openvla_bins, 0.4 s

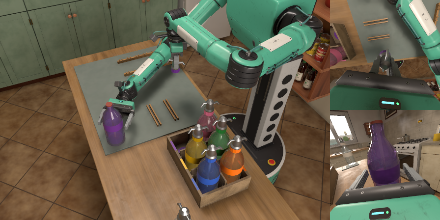R -211 56 1277, -22 70 -68, -98 -15 16, 104. L 45 -198 1332, 2 70 71, -8 -71 70, 27. Base. Camera 1055, -2 -70 -71

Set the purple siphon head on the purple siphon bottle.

128 130 126 128 128 128 240 128 128 128 128 128 128 1 128 128 128
